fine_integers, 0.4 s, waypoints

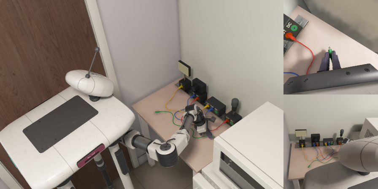R 648 -300 65, 25 -37 -89, -79 -61 3, 10. Base. Camera -215 -918 1378, 43 61 -67, 73 -67 -14
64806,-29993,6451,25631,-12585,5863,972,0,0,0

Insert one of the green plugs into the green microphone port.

71816,-30891,6867,28702,-6736,6601,41,23,-3,0
